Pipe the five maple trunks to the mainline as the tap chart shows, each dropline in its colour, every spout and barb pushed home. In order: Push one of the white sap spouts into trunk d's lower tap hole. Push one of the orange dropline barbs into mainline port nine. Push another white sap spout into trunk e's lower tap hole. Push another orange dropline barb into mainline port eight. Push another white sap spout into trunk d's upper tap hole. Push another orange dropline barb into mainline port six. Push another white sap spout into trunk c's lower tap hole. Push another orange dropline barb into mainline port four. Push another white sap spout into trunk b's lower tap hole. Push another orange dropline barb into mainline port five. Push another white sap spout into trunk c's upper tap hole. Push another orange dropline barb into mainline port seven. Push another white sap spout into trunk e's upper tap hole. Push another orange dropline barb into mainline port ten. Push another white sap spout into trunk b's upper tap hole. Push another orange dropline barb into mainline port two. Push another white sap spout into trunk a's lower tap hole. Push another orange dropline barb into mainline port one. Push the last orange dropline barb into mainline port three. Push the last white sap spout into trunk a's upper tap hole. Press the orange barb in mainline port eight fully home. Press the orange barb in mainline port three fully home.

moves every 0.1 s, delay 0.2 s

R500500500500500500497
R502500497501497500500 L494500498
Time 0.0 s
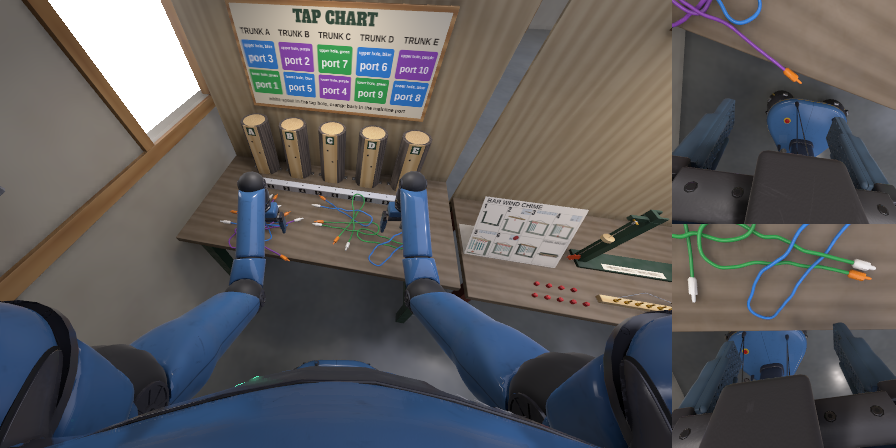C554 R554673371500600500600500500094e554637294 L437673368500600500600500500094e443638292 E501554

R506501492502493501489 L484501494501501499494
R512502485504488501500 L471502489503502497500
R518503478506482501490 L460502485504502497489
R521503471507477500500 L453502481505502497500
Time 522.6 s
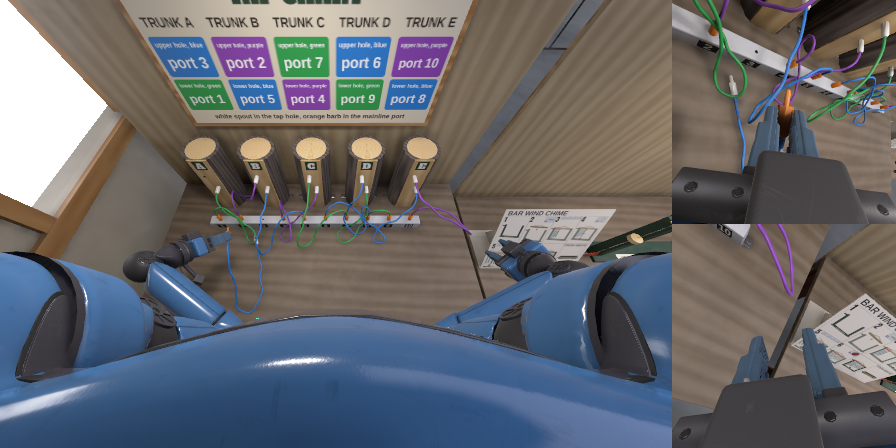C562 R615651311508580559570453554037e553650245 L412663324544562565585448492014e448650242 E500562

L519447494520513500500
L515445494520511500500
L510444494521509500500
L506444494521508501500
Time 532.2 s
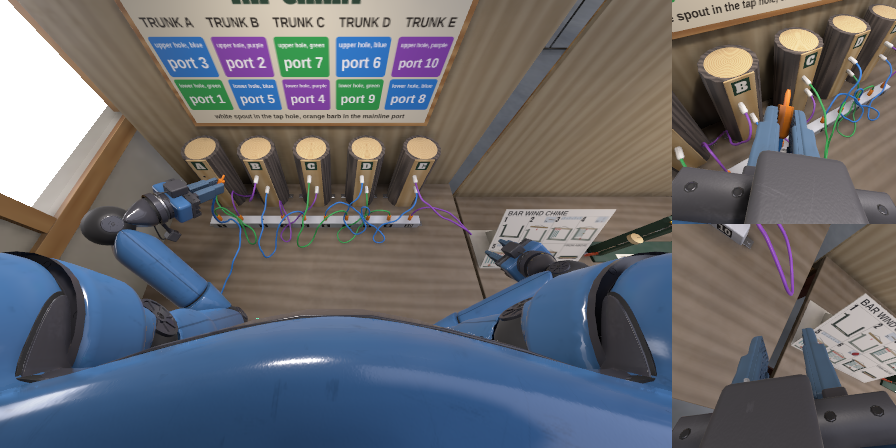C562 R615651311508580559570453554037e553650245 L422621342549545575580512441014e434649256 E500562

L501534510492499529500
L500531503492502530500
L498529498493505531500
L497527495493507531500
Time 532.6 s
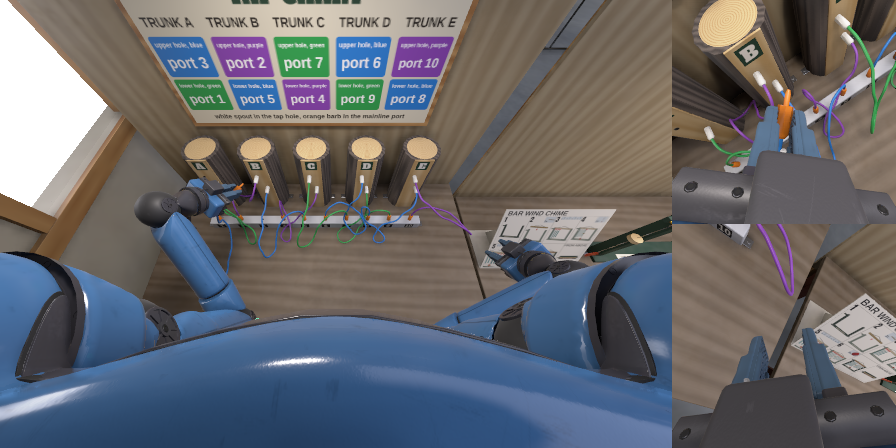C562 R615651311508580559570453554037e553650245 L423638349523569569571537440014e439649255 E500562

L497525492493508530500
L496523491493509530500
L495523491493510530500
L496522491494512529500
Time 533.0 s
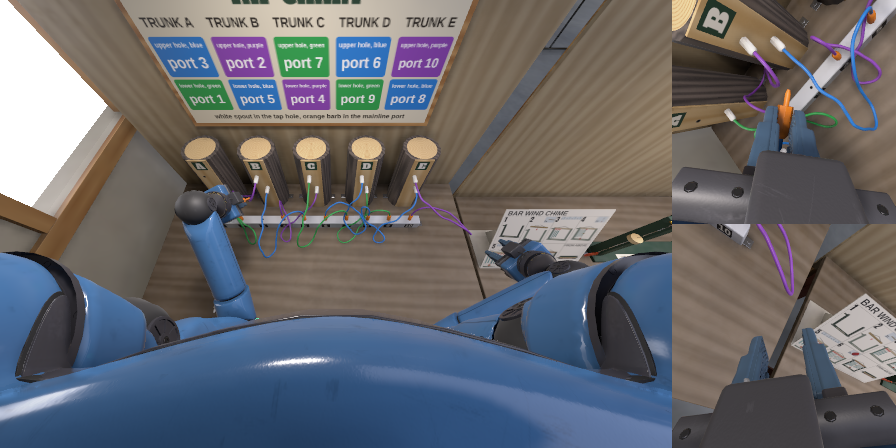C562 R615651311508580559570453554037e553650245 L422650346495581559541556428014e444650251 E500562

L496520491494513528500
L496519491494513528500
L498518493495514528500
L499516494495514527500
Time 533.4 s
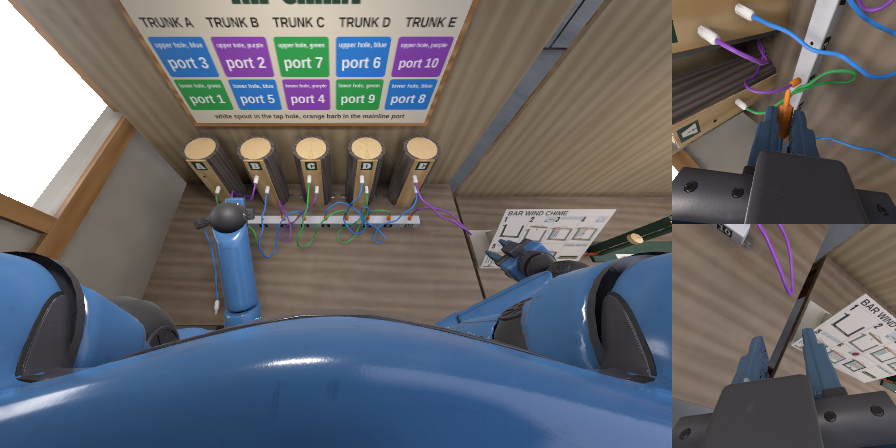C562 R615651311508580559570453554037e553650245 L421660342470579554500557418014e447650242 E500562

L500515495495514526500
L502515496495514526500
L503515497495514526500
L505513498496515525500
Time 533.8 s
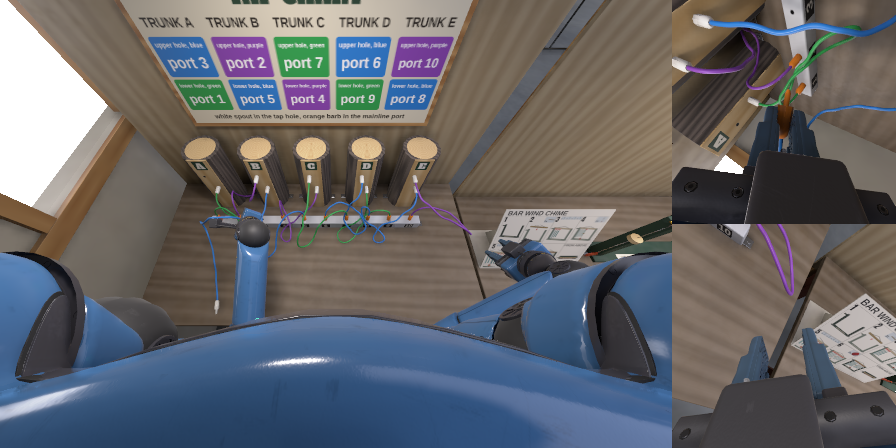C562 R615651311508580559570453554037e553650245 L420667340451567556461541417014e446650231 E500562

L506511500496515523500
L506514501497513522500
L505521502497511520500
L502527504498508514500
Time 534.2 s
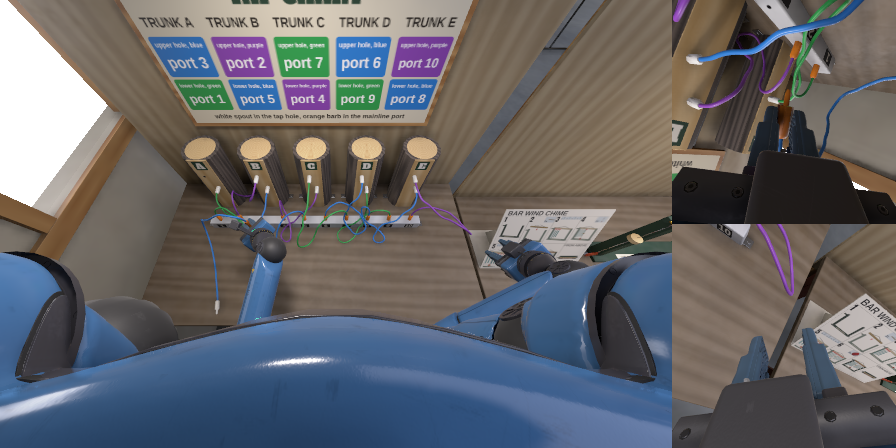C562 R615651311508580559570453554037e553650245 L423673340442551564433515427014e443648224 E500562

L499531505499504507500
L497533505499502503500
L496533504
L496527503
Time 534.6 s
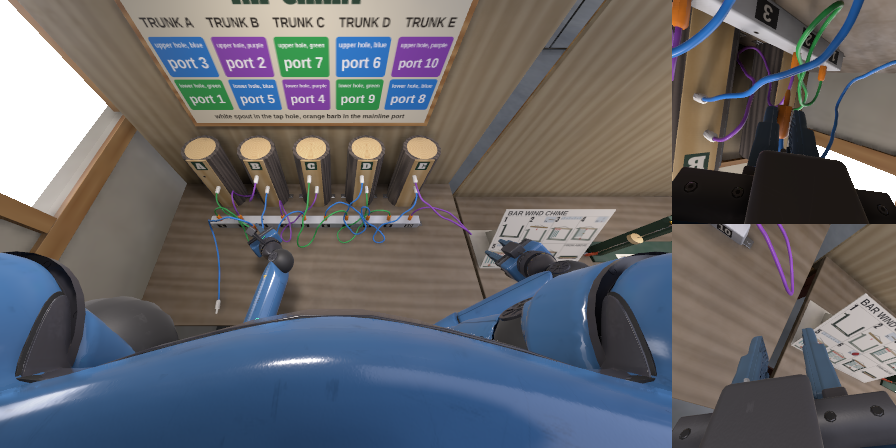C562 R615651311508580559570453554037e553650245 L423685341440542568425500434014e442648224 E500562

L498518502
L499509501
hold
hold
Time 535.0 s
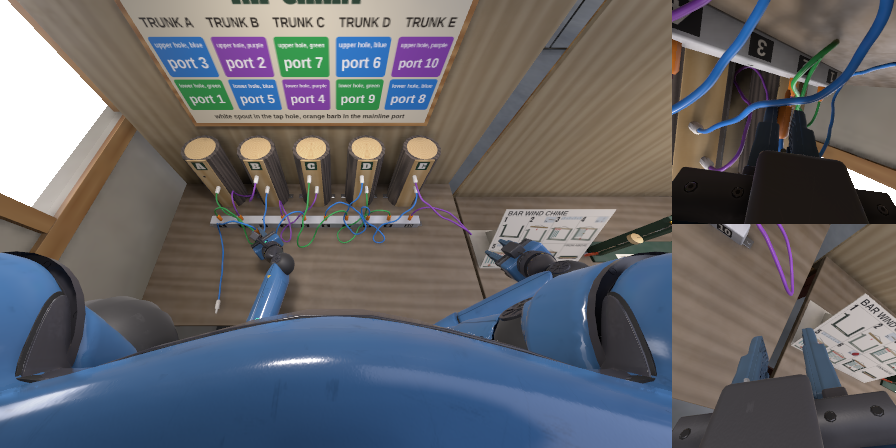C562 R615651311508580559570453554037e553650245 L422696343440542568424500434014e443649227 E500562

hold
hold
hold
hold
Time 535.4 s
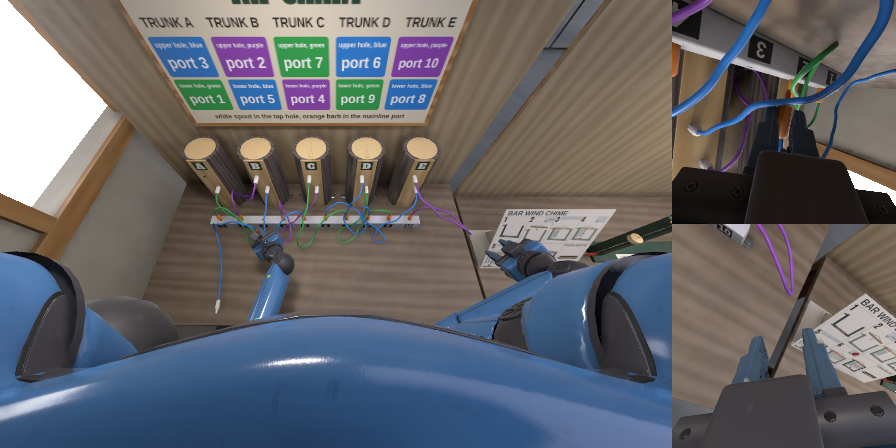C562 R615651311508580559570453554037e553650245 L422696343440542568425500434014e444649227 E500562

hold
hold
hold
hold
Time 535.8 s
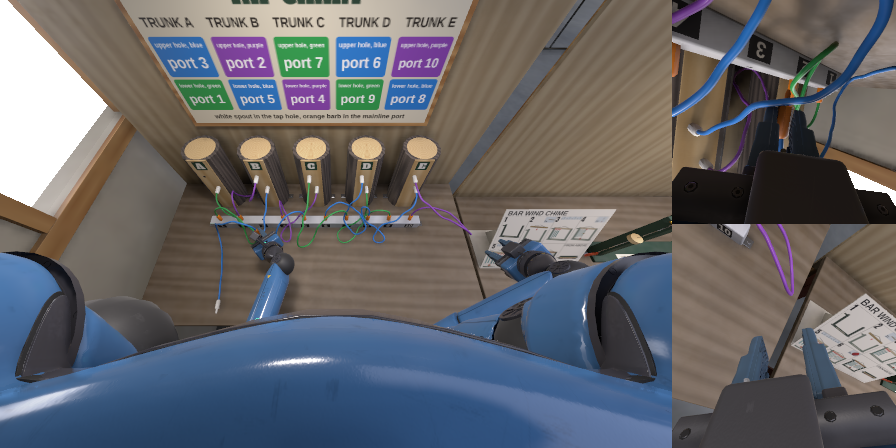C562 R615651311508580559570453554037e553650245 L422696343440542568425499434014e444649227 E500562

hold
hold
hold
hold
hold
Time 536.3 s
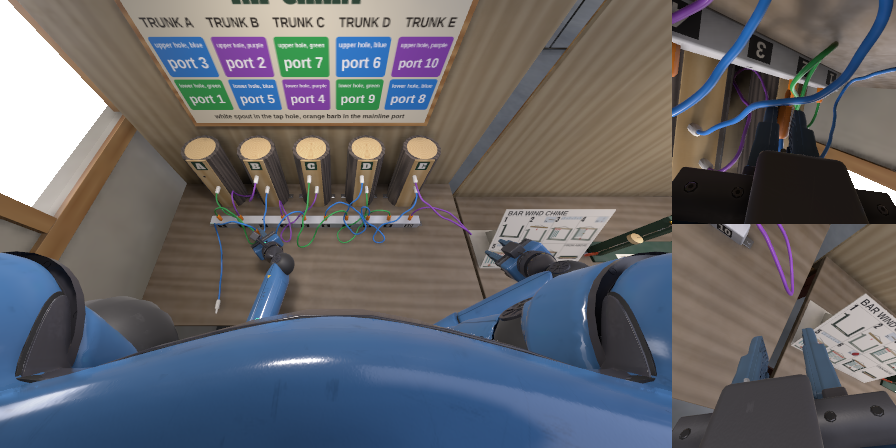C562 R615651311508580559570453554037e553650245 L422696343440542568425499434014e444649227 E500562

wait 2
L499500509
L498501519501500500500
L498501528
L498501533
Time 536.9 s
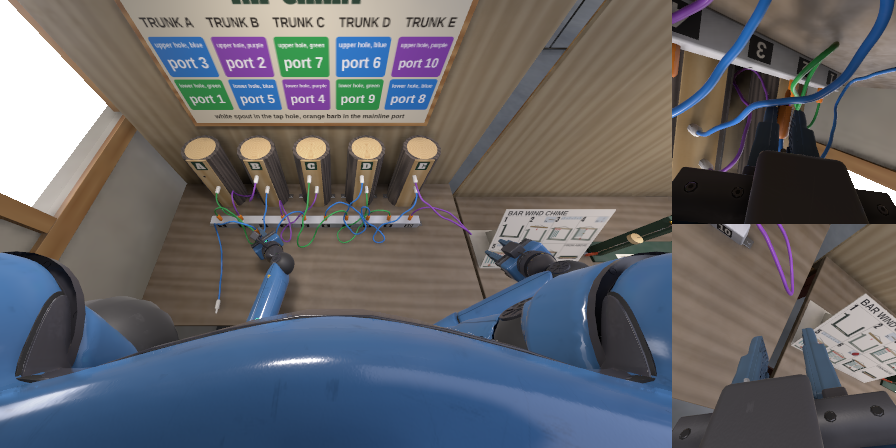C562 R615651311508580559570453554037e553650245 L422696344440542568425499434014e444649229 E500562

L498501535
L499502532
L499504523501500500500
L499507513
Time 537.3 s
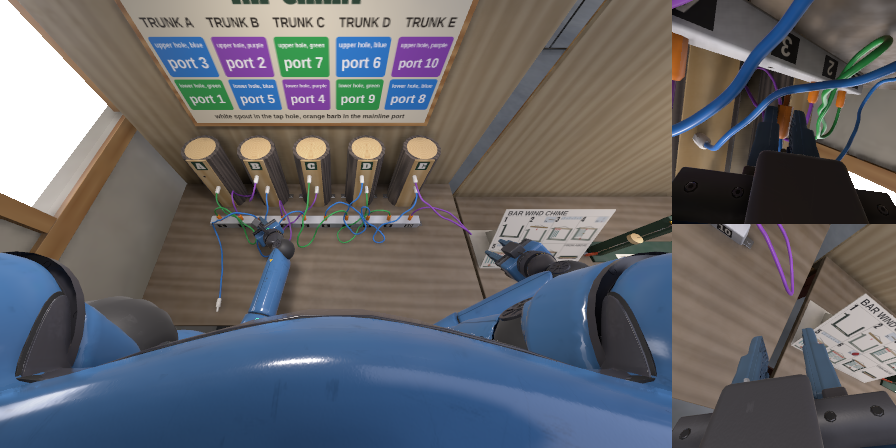C562 R615651311508580559570453554037e553650245 L420697358440541569425500434014e446650241 E500562

L500510505
L500510501
L500510499
L500509499
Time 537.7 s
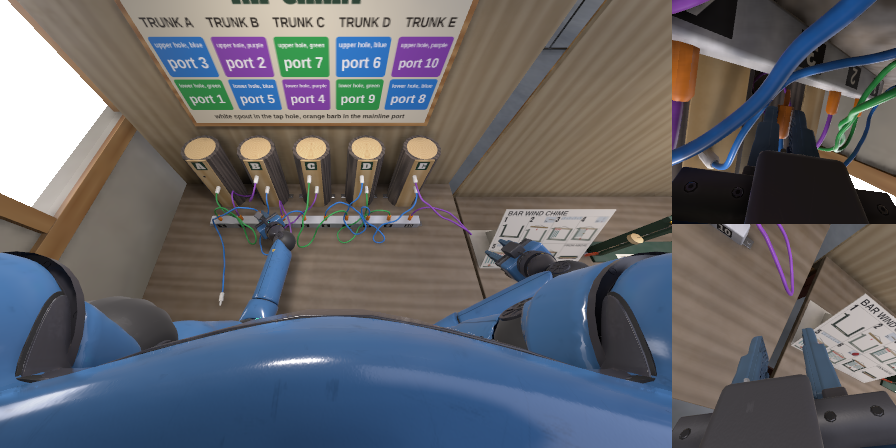C562 R615651311508580559570453554037e553650245 L420700365440541569425501434014e447650249 E500562

L500506500
hold
hold
hold
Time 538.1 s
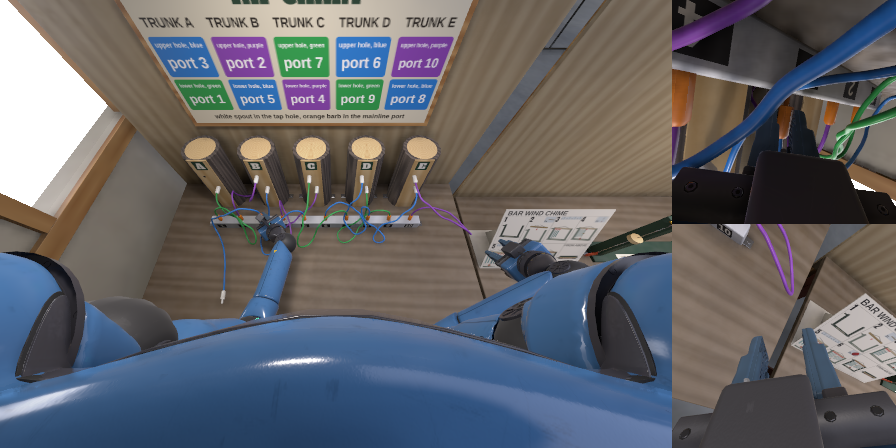C562 R615651311508580559570453554037e553650245 L420703365440540569425501434014e447650250 E500562

L500504499
L500507499
L500510500
L500512500
L500510500
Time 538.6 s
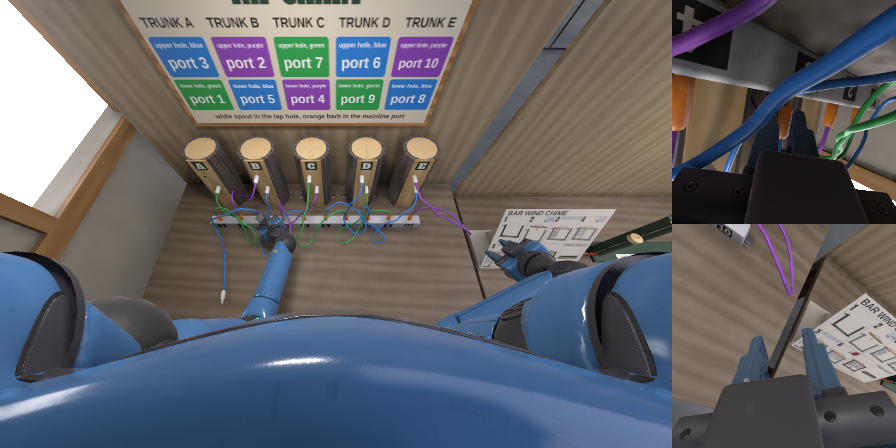C562 R615651311508580559570453554037e553650245 L420704365440540569425501434014e447650251 E500562

L499512501
L499512501
L499512501
hold
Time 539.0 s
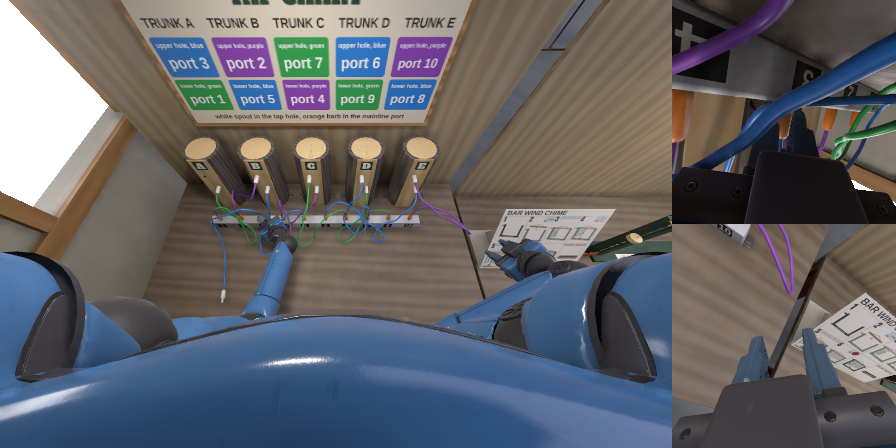C562 R615651312508580560570453554037e553651246 L419706366439539569425501434014e447650253 E500562

hold
L500505500
L500502499
L501499499
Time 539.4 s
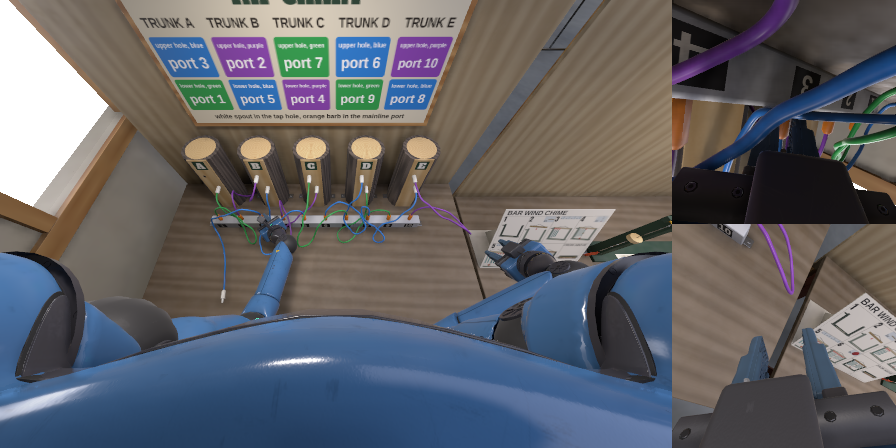C562 R615651312508580560570453554037e553650246 L419706366440540569425501434014e447650253 E500562

L501497499
L501496499
hold
hold
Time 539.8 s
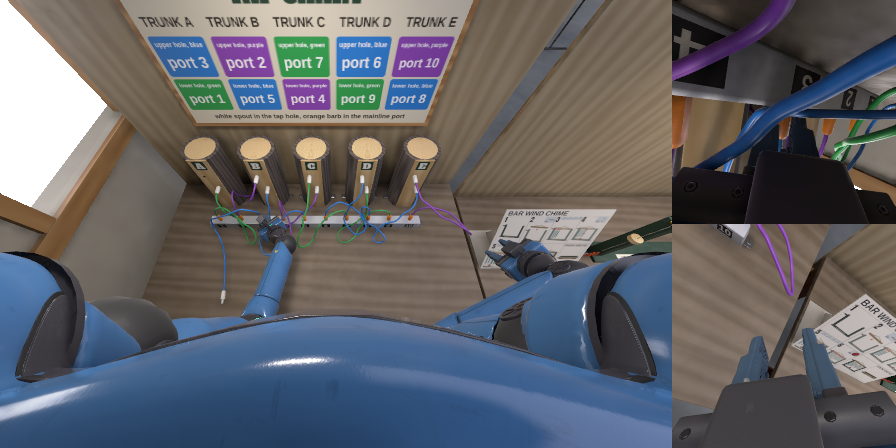C562 R615651311508580559570453554037e554650244 L420706365440541569425501434014e448650251 E500562

hold
hold
L500499499500500500500
hold
hold
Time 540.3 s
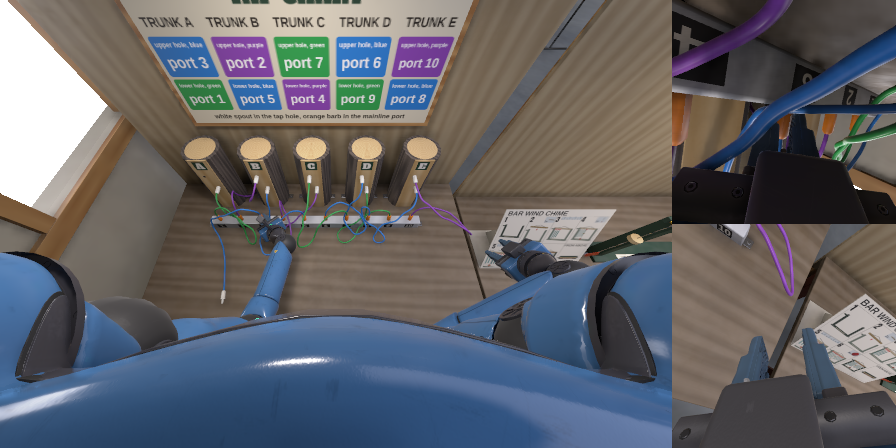C562 R615651311508580559570453554037e554650245 L420706365440541569425501434014e447650251 E500562

hold
L500500500500500500500
hold
hold
hold
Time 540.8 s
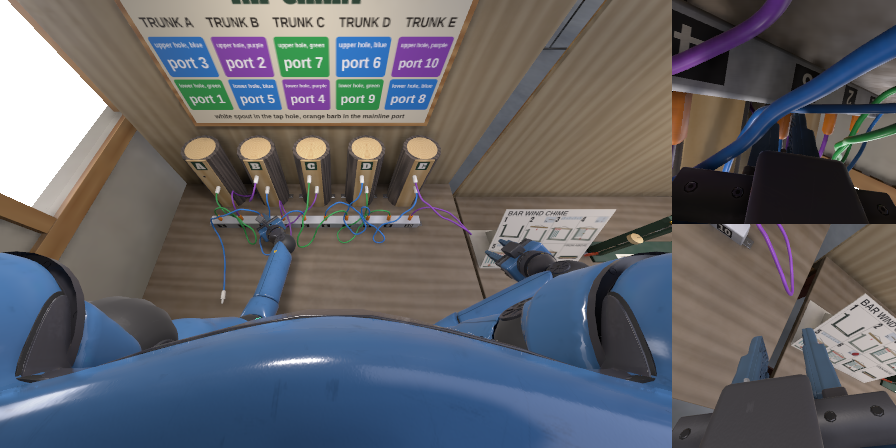C562 R615651311508580559570453554037e553650245 L419706365441542569424502435014e447650251 E500562

L500500500500500500516
hold
hold
hold
L500500500
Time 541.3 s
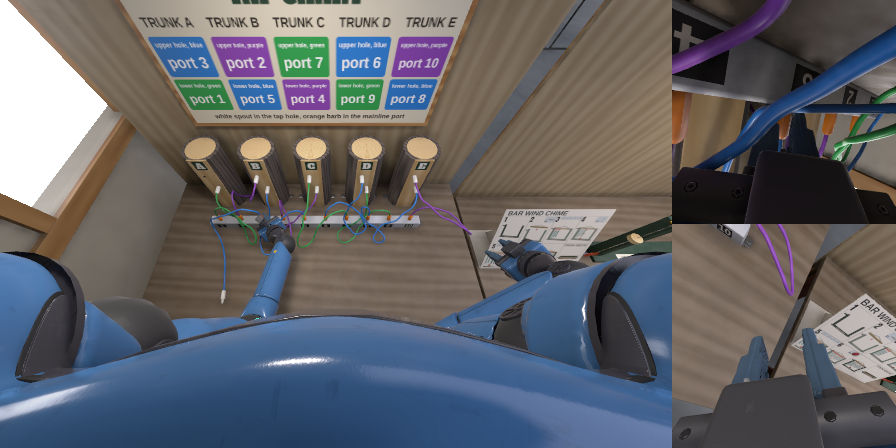C562 R615651311508580559570453554037e553650245 L419706365441542569424502435021e447650251 E500562

hold
R499500499 L501500498500500501503
R496501491498497498500 L507498491
R492502483496494497500 L514495484499499501503
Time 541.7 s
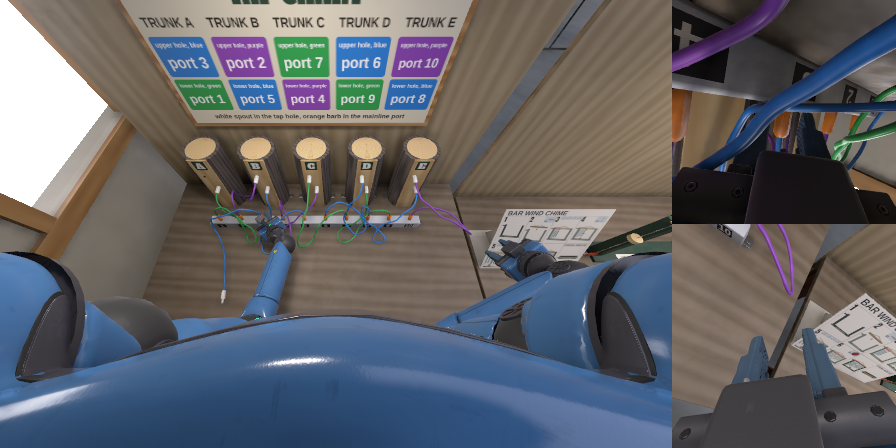C562 R615651311508580559570453554037e553650245 L419706365441541569424502435033e447650251 E500562

R486505478493490495500 L519492478
R478509482491485494500 L521488474500499500500
R469514501489481494500 L519483469500497498500
R460519520489480496500 L513480468500494495500
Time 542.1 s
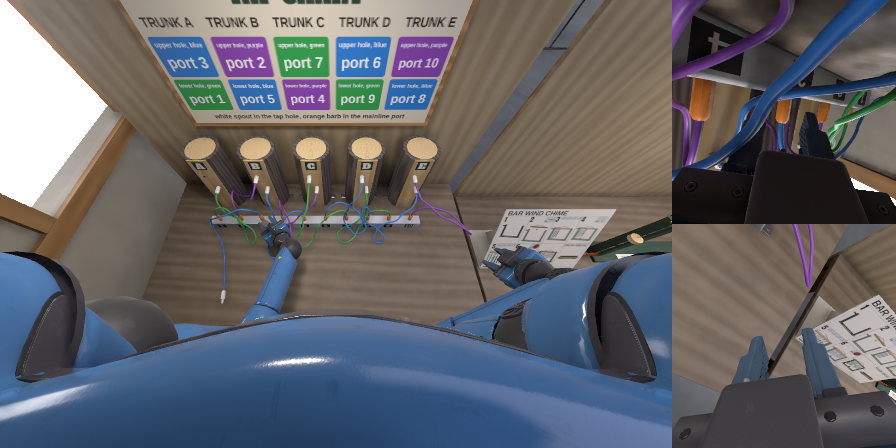C562 R610653304506584554559454566037e550650243 L426703357440541568425501434036e447650245 E500562

R448522525488481498500 L499484475500490492500
R439521521488483499500 L486489483500486490500
R436520509489484499500 L480493487500485489500
R436519496490485498500 L480494489501486488500
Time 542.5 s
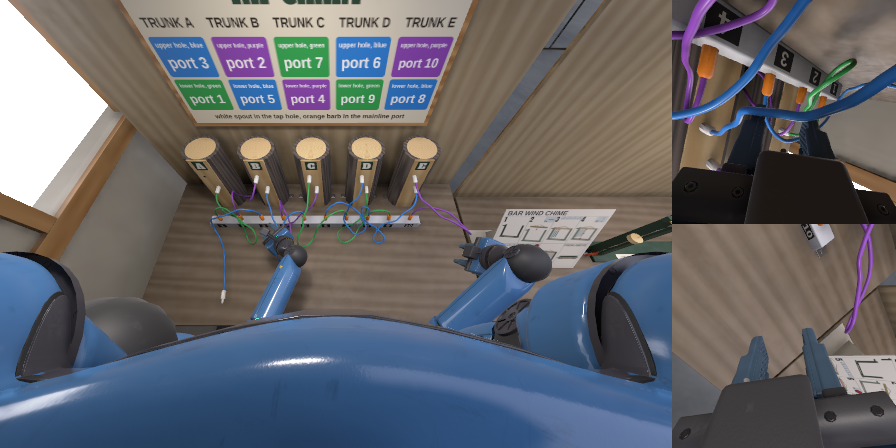C562 R590662311498592539534464587037e547650238 L429696346436547561434507426036e444650235 E500562

R440517492492485496500 L479494489501485487500
R448516495494485494500 L478492487501483486500
R459514498496487494500 L478490487502482484500
R472510499498491496500 L479488488502482483500
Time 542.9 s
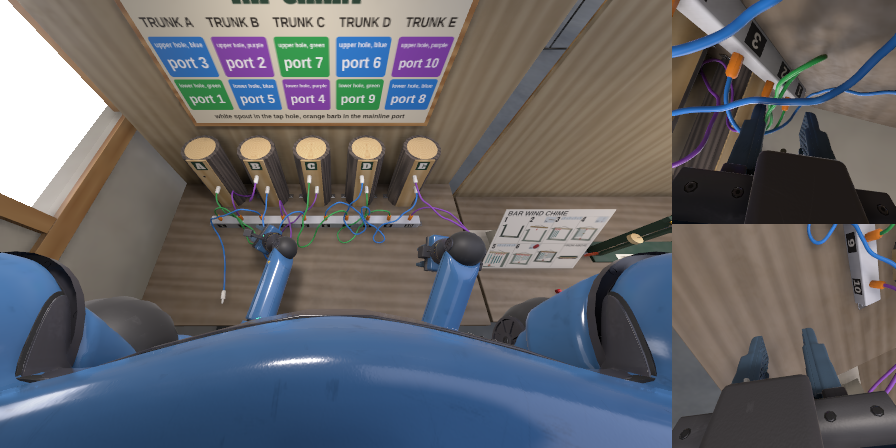C562 R564670309497597524511476597037e549648227 L420693340434559547455520413036e445650234 E500562

R484506500499495498500 L480486488502482482500
R493502500 L482484486503482481500
R498500500 L484482485504483480500
L486480485505483478500
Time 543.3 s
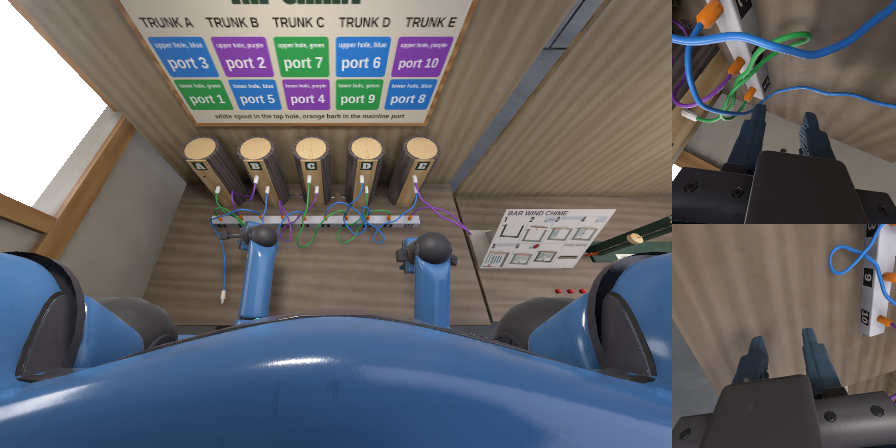C562 R553674309500598521498479598037e555648223 L411687334442574533487531406036e446650235 E500562

L489478486506484477500
L491476486507485476500
L493473486509487476500
L495469485512490476500
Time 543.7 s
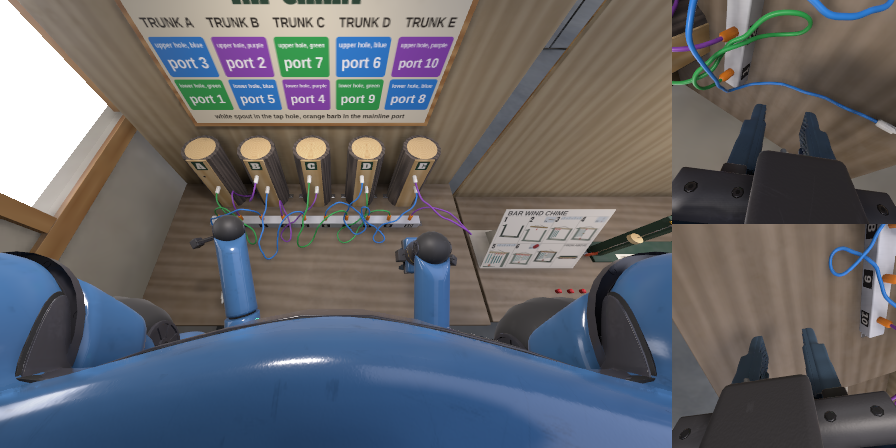C562 R553674309500598521498479598037e555648223 L405678328462588528523538410036e448650237 E500562

L497465484513492478500
L499463484512495482500
L500467486509498487500
L501476491506500492500
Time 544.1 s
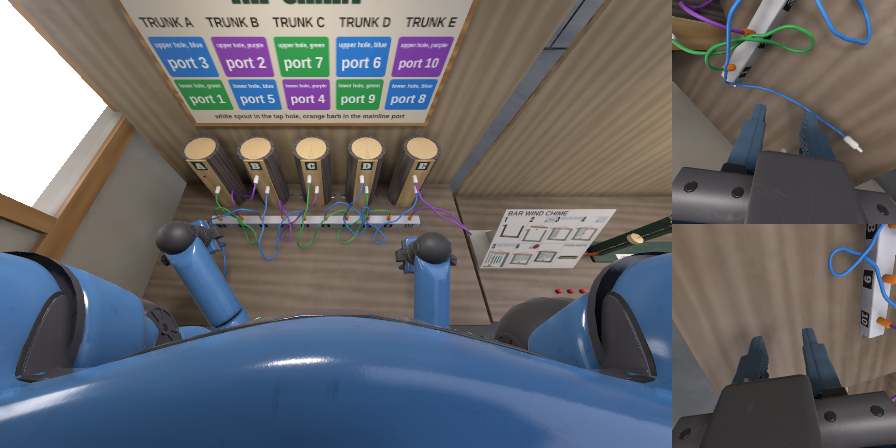C562 R553674309500598521498479598037e555648223 L404664321489590542549541423036e449650239 E500562

L501487495503500496500
L500495499
hold
L500500500
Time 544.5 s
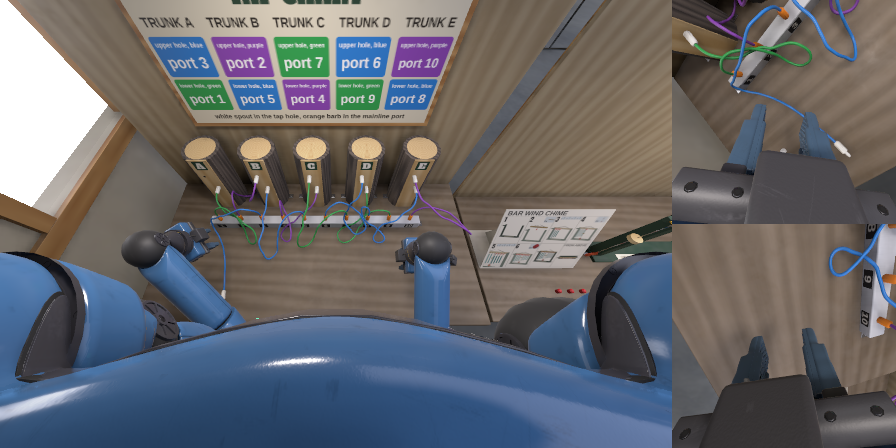C562 R553674309500598521498479598037e555648223 L404655317498587549554542427036e449650241 E500562

hold
L500500500501500500500
L500500500
B500504500
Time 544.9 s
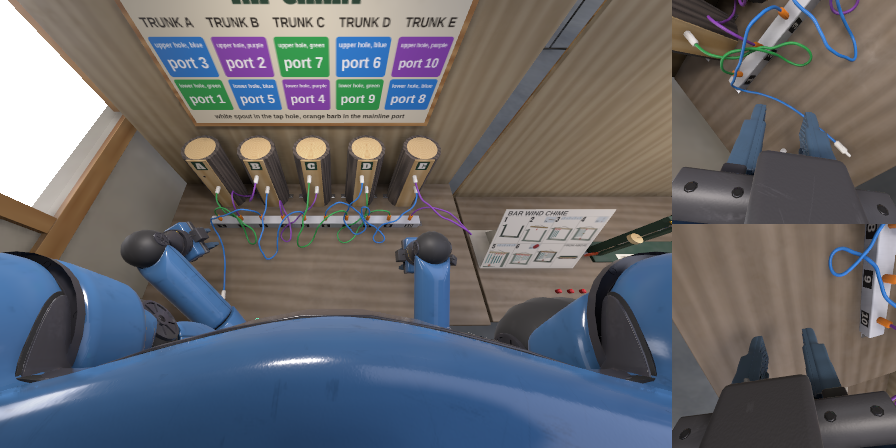C562 R553674309500598521498479598037e555648223 L404655317498587549554542427036e449650241 E500562

B500512500
B500521500
B500529500
B500536500
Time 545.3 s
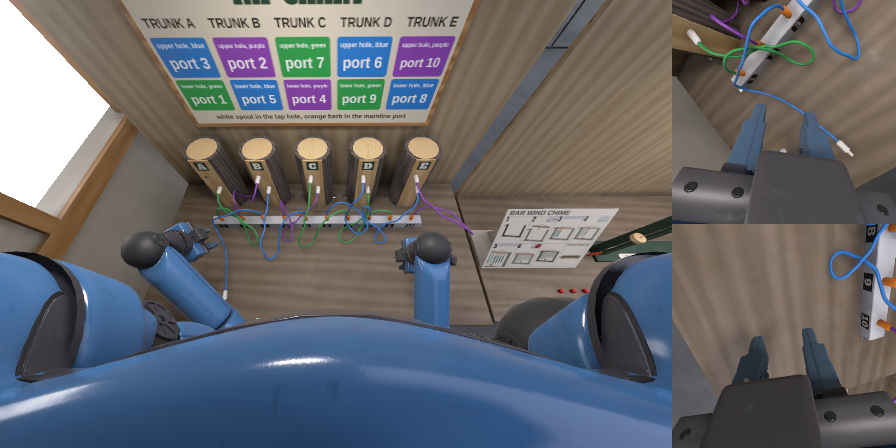C562 R552674309499598521498479598037e554648223 L403654317497587550554543427036e448650240 E500562

B499542500
B499547500
B500550500
B500551500
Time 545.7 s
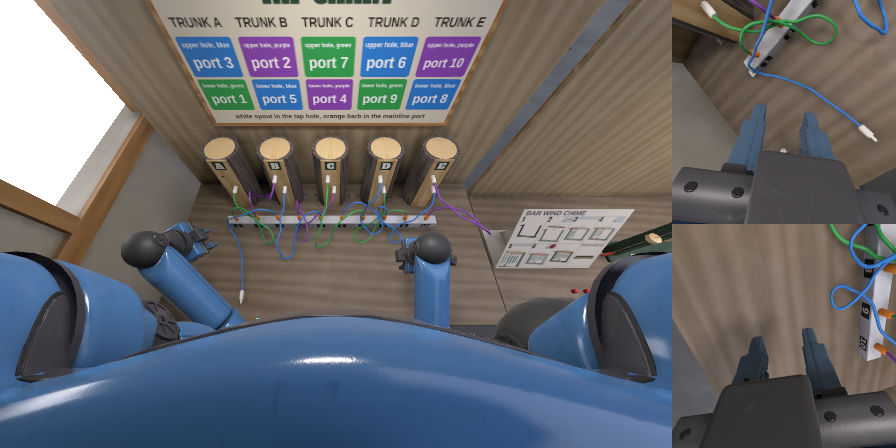C562 R553674309500598521498479598037e557648223 L404655317498587549554543427036e452650240 E500562

B499551500
B499549500
B500546500
B500541500
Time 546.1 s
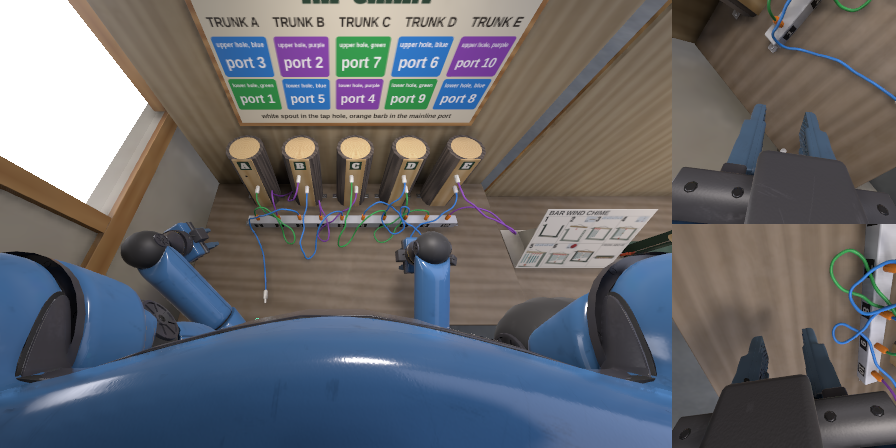C562 R553674309500598521498479598037e558648223 L404655317498587549554543427036e452650240 E500562

B500535500
B500528500
B500520500
B499511500
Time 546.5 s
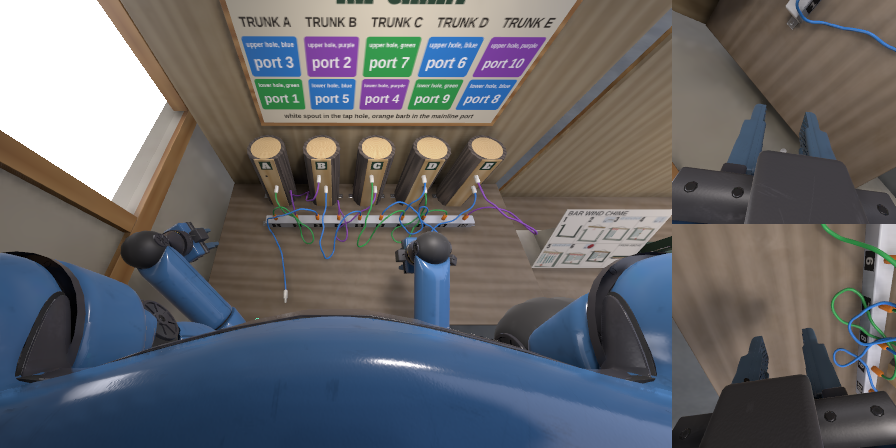C562 R553673309500598521498479598037e558648223 L404655317498587550554543427036e452650241 E500562

hold
hold
hold
hold
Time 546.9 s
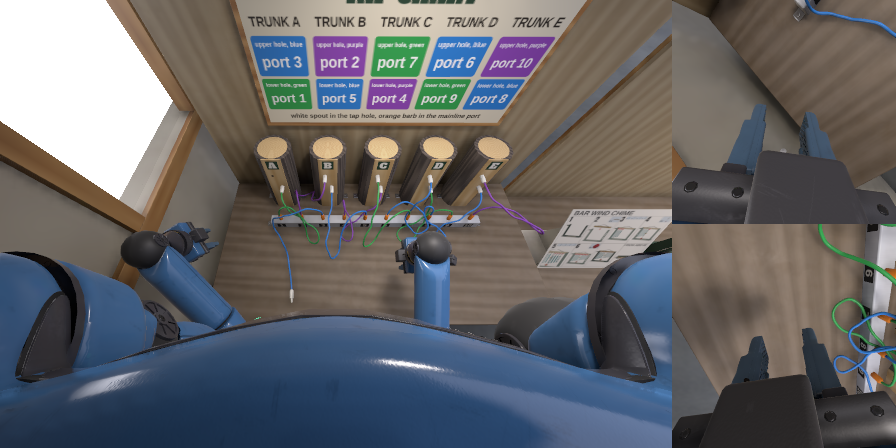C562 R553673309500598521498479598037e556648223 L404655317498587550554543427036e450650241 E500562

hold
hold
hold
hold
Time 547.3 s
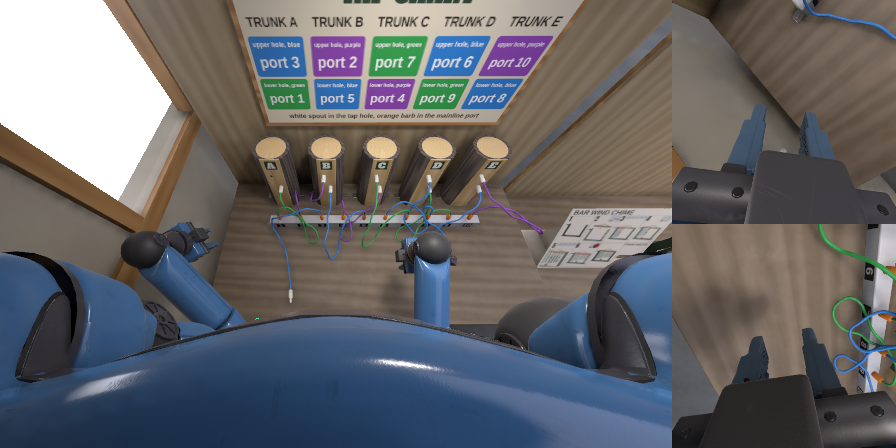C562 R553674309500598521498479598037e555648223 L404655317498587550554543427036e449650240 E500562

hold
R492503501498495500500
R481507502496490499500
R469510502494484499500
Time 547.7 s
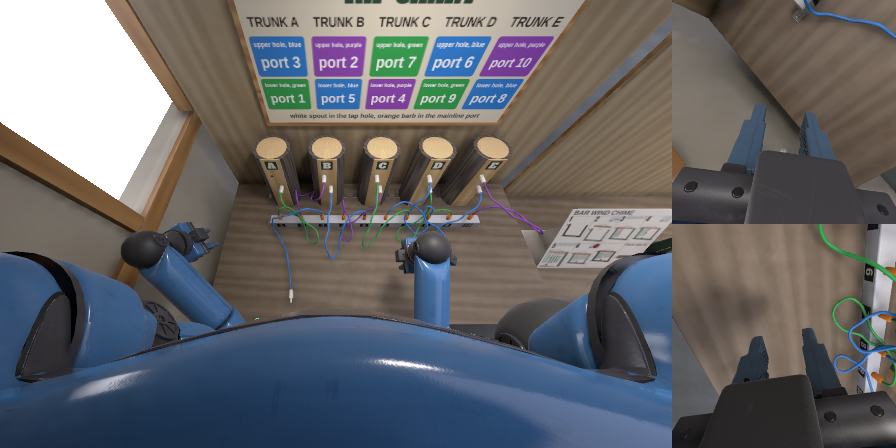C562 R553674309500598521498479598037e555648223 L404655317498587550554543427036e449650241 E500562

R459512502492479499500
R453513502493476500500
R450514502495475502500
R449513500495475503500
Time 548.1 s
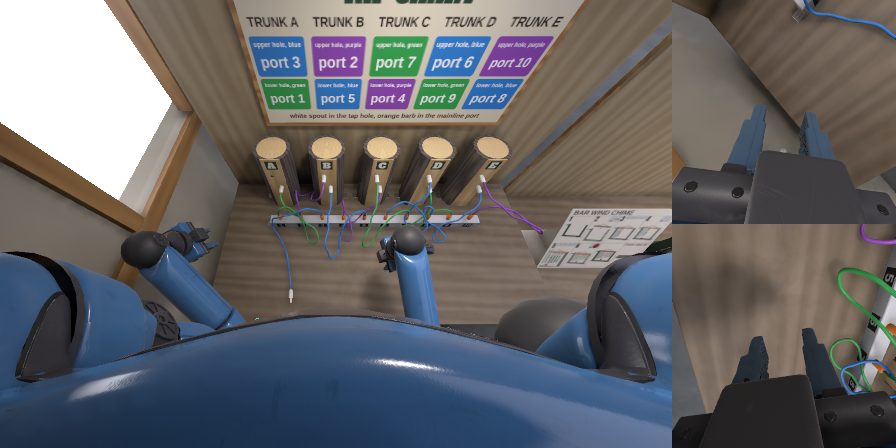C562 R538679309498599511471489595037e558649230 L404655317498587550554543427036e449650240 E500562

R449512498495475504500
R448510497494474505500
R447509495494475505500
R447509493494475505500
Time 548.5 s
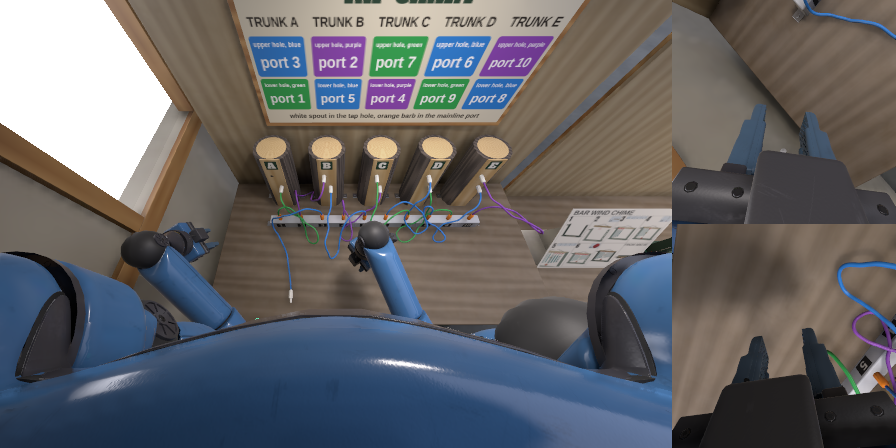C562 R515685309492600501437495578037e557650240 L404655317498587550554543427036e449650240 E500562

R447508491493475505500
R448506489492476506500
R449506487491476506500
R449505485491475505500
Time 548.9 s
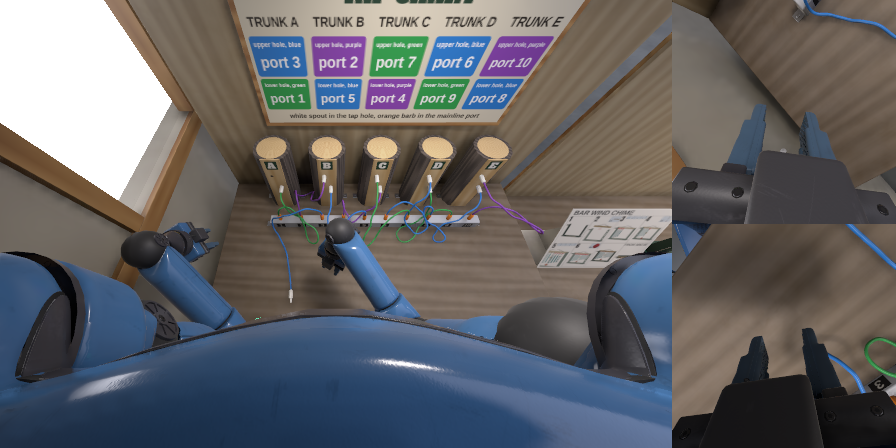C562 R492688305488598486413497549037e550650251 L404655317498587549554543427036e449650240 E500562

R450504484490476505500
R453506483488476503500
R457511483487477501500
R467519488488482498500
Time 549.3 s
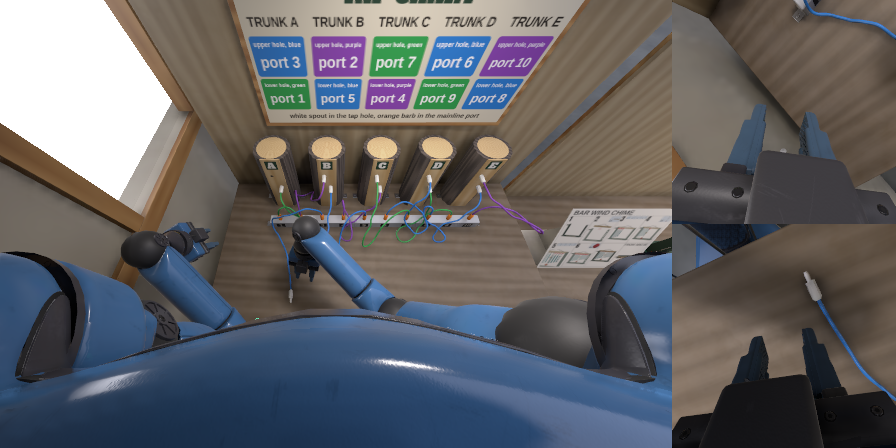C562 R470691297491594467401496515037e536647262 L404655317498587550554543427036e449650240 E500562

R478525493490487496500
R487522496493493498500
R493516499497497501500
R498508500500499501500
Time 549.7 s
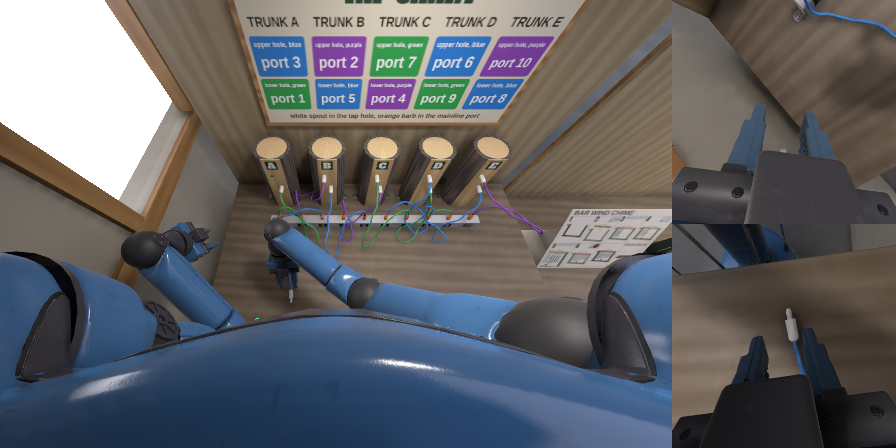C562 R458700292506587451401501490037e519639272 L404655317498587549554543427036e450650240 E500562

R500502500
hold
hold
hold
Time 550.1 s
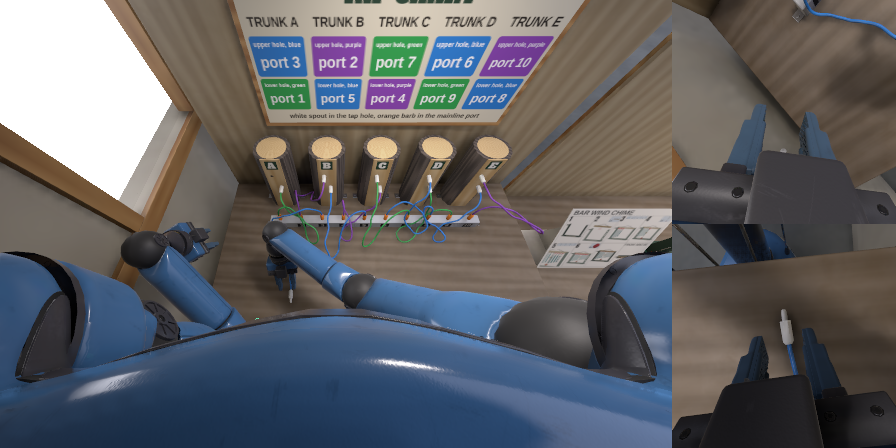C562 R456703292506586450401500488037e516637274 L404655317498587550554543427036e449650240 E500562

hold
R500508497500503500500
R500516494500505500500
R501520493500505500500
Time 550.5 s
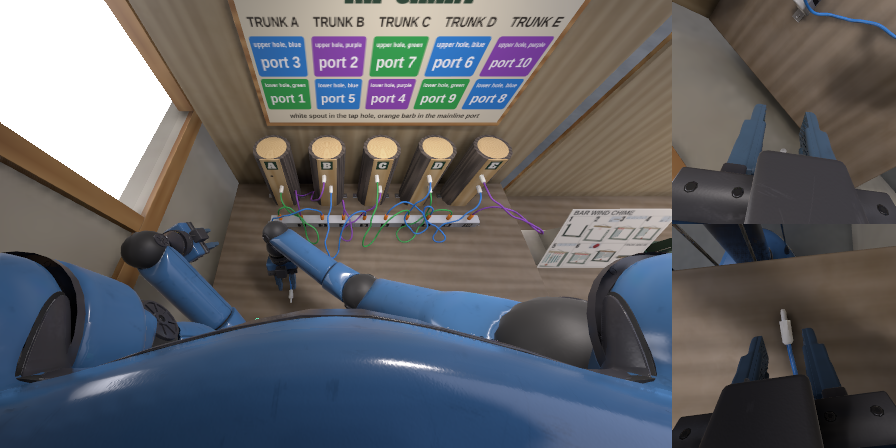C562 R456704292505587450401500489037e516637274 L404655317498587550554543427036e449650240 E500562

R501521494500505500500
R500521496500504500500
R499518498
R500513500
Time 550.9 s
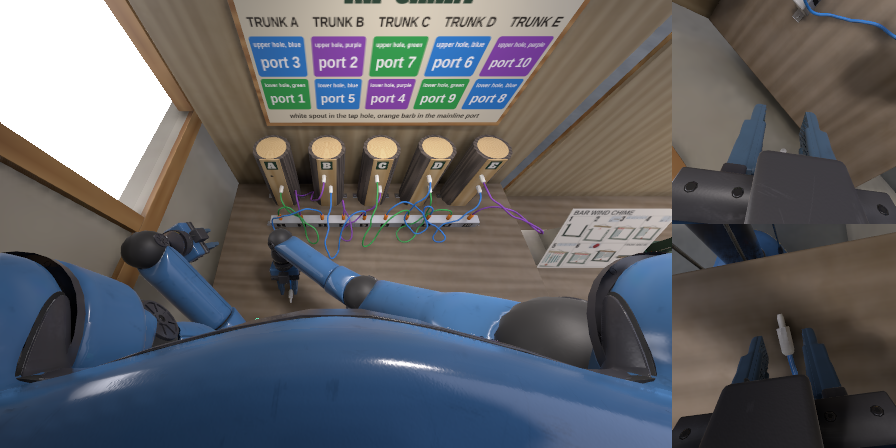C562 R457713289502586450400500497037e517637273 L404655317498587550554543427036e449650241 E500562

R500509500
R500505500
hold
hold
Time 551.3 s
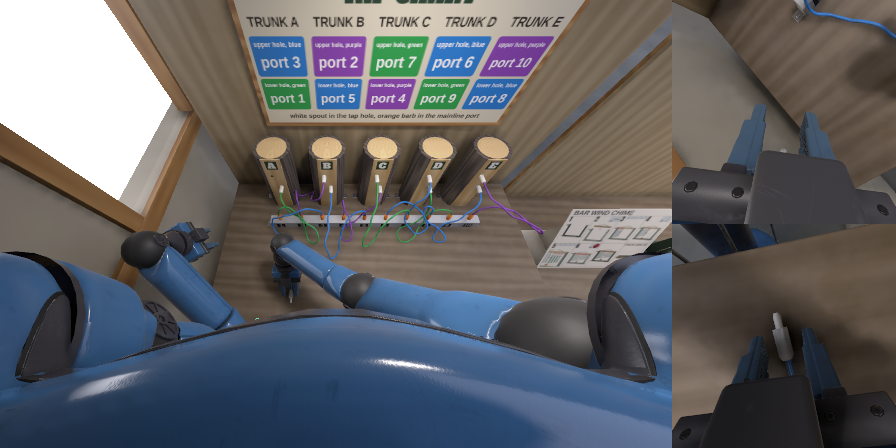C562 R457718289501586450400500498037e515636274 L404655317498587550554543427036e449650240 E500562

R500500500500500500463
hold
hold
hold
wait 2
